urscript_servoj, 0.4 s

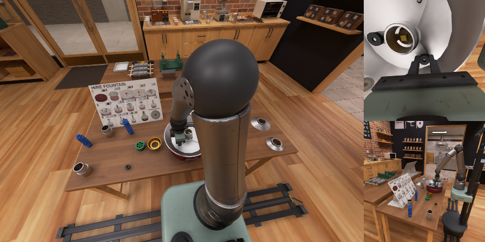R joints -38 14 -23 137 11 31 96, 356 97 98, -1 0 -100, -100 -1 1, 25. Torso joints 443. Base. Camera 8 138 709, 63 -10 -77, -16 -99 0
servoj([-0.6713, 0.2442, -0.4057, 2.3982, 0.1929, 0.5373, 1.6726])
rq_move(197)
set_torso([0.443])
set_base([0.000, 0.000, 0.0000])

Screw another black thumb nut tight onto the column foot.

servoj([-0.8435, 0.2702, -0.5916, 2.3912, 0.2759, 0.5576, 2.4555])
rq_move(254)
